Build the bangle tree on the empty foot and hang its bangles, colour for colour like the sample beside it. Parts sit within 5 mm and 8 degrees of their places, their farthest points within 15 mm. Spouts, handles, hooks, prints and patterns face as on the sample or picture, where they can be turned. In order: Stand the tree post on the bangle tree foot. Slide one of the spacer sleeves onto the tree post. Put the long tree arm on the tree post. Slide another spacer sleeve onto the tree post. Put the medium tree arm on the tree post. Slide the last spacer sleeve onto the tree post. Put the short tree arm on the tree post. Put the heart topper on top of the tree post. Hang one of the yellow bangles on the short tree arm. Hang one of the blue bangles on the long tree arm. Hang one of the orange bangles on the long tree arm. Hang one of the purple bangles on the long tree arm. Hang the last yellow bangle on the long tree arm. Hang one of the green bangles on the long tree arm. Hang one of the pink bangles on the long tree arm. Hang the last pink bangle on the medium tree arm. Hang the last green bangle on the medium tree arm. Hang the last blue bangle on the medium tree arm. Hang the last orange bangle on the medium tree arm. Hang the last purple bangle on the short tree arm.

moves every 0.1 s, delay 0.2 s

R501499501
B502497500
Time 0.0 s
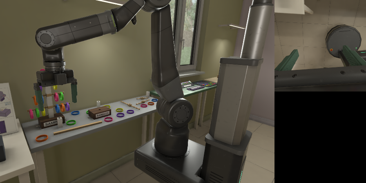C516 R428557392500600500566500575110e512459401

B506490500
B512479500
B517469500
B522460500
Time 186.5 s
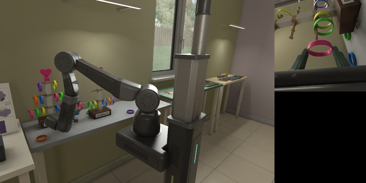C516 R402603517529493595492599510060e415522456

R519502515
R519504515501500500500
R513506510
R507507505
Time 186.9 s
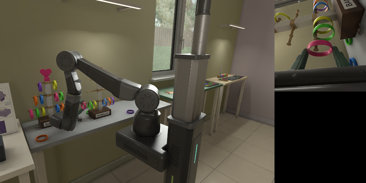C516 R407604522529493595492599510060e415522460

R503505501
hold
hold
hold
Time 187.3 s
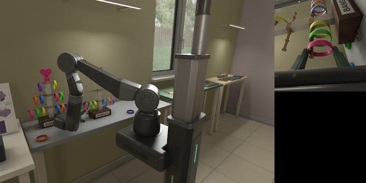C516 R410607524529492595492599511060e415524463

R501499500500499501516
hold
R501499501500500500500
hold
hold
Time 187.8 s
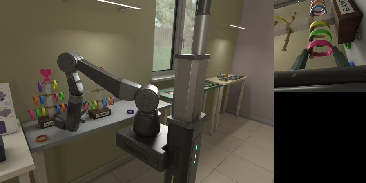C516 R410607524529492596491599510068e415523463

hold
R501500495
R501501487500501501500
R510501482500503504500
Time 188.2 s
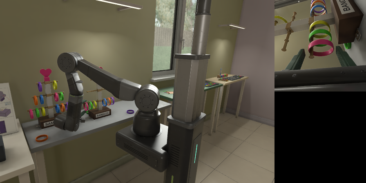C516 R410607524529492595492599510076e415524463

R527500480500507510500
R541498484501510514500
R546495491502511515500
R546494500502512515500
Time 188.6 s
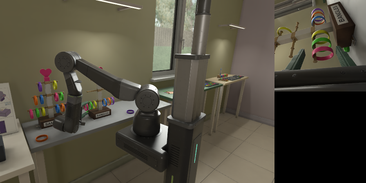C516 R417607517536495593483598511076e415522457

R546496507502512515500
R544498512502512515500
R542500516502512515500
R541501519503512515500
